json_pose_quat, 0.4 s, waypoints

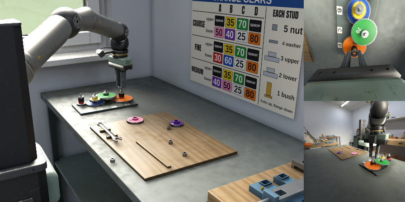R 502 -539 85, 0 0 -100, 98 18 0, 22. Base. Camera -875 54 506, 84 -45 -32, -48 -88 -1
{"arm": {"position": [0.502, -0.539, 0.085], "rotation": [0.001, 0.640, 0.768, 0.002], "gripper": 0.022}, "base": [0.000, 0.000, 0.000]}

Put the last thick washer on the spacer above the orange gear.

{"arm": {"position": [0.502, -0.540, 0.074], "rotation": [0.000, 0.640, 0.768, 0.002], "gripper": 0.000}}
